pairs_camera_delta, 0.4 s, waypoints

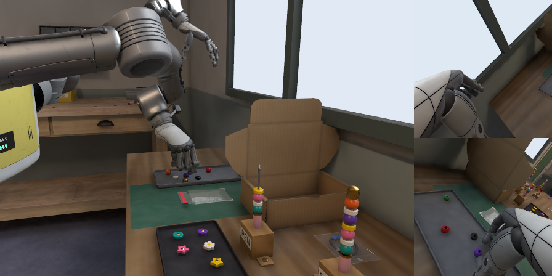R -64 98 879, 9 95 31, 66 18 -73, 15, tips 16 28 122, 18 73 124, 7 47 80, -11 44 71. L -33 -277 1103, -1 97 23, -100 0 -2, 104, tips 9 10 133, 25 -112 135, 6 -113 135, -11 -113 131. Camera 323, 0 -97 -23

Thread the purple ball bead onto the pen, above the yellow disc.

R: position x=+3 y=+16 z=+5 rotation rx=+0.0 ry=+0.0 rz=-0.1 grip=-12 thumb thumb_x=+2 thumb_y=+8 thumb_z=+0 index index_x=+1 index_y=-10 index_z=+0 middle middle_x=+0 middle_y=+0 middle_z=+0 ring ring_x=+0 ring_y=+0 ring_z=+0 | L: position x=+0 y=+0 z=+0
